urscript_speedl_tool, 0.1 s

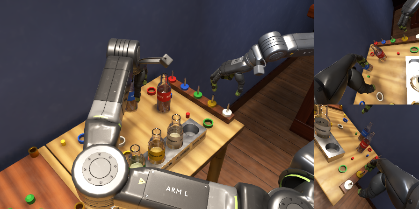R 251 656 771, 0 100 0, -92 0 39, 67, tips 15 6 124, 23 88 126, 6 88 126, -10 40 66, -21 39 60. L -52 570 672, 0 100 -1, -10 -1 -99, 67, tips 15 -6 125, 24 -88 126, 7 -88 126, -10 -40 66, -21 -39 60. Base. Camera 775, 0 69 73, 100 0 0

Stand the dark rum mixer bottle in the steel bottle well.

speedl(in_tool([0.000, 0.000, 0.000, 0.00, 0.00, 0.00]), a=5) # right
rq_move(76) # right
set_thumb([0.000, 0.000, 0.000]) # right
set_index([0.000, 0.000, 0.000]) # right
set_middle([0.000, 0.000, 0.000]) # right
set_ring([0.000, 0.000, 0.000]) # right
set_little([0.000, 0.000, 0.000]) # right
speedl(in_tool([-0.105, -0.202, -0.005, 0.01, -0.03, 0.08]), a=5) # left
rq_move(76) # left
set_thumb([0.000, 0.000, 0.000]) # left
set_index([0.000, 0.000, 0.000]) # left
set_middle([0.000, 0.000, 0.000]) # left
set_ring([0.000, 0.000, 0.000]) # left
set_little([0.000, 0.000, 0.000]) # left
set_base([0.000, 0.000, 0.00])
